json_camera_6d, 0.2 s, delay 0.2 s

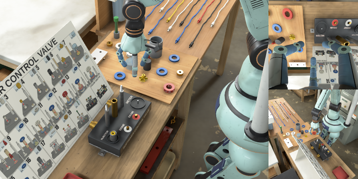R -1 -82 1328, -1 72 70, -84 38 -39, 57, tips 0 -36 147, 32 18 147, -31 18 146. Base. Camera 1067, 1 -71 -71
{"arm": {"position": [-0.001, -0.082, 1.328], "rotation": [0.544, 0.589, -0.598, -0.839, 0.376, -0.394], "gripper": 0.057, "thumb": [0.000, -0.036, 0.147], "index": [0.032, 0.018, 0.147], "middle": [-0.031, 0.018, 0.146]}, "base": [0.000, 0.000, 0.000]}

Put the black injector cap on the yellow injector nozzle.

{"arm": {"position": [0.026, -0.123, 1.418], "rotation": [0.544, 0.593, -0.594, -0.839, 0.379, -0.389], "gripper": 0.057, "thumb": [0.000, -0.036, 0.146], "index": [0.032, 0.018, 0.147], "middle": [-0.031, 0.018, 0.146]}, "base": [0.000, 0.000, 0.000]}
